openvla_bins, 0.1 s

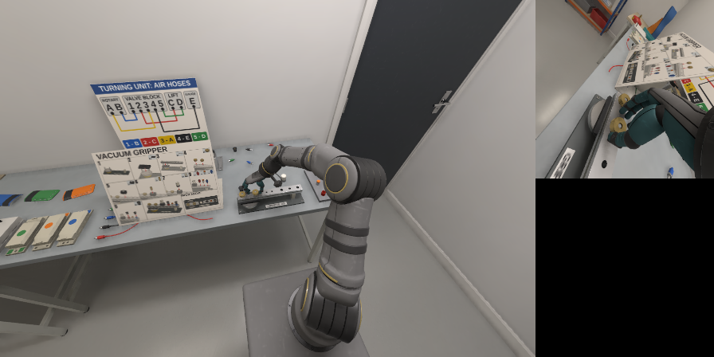R -57 56 755, 1 69 73, -100 -2 3, 36, tips 13 15 104, 18 64 105, 3 64 105. Base. Camera 1518, 0 -69 -72

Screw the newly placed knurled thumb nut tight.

128 128 128 128 100 98 115 128 128 128 128 128 128 128 128 128 128 128 128
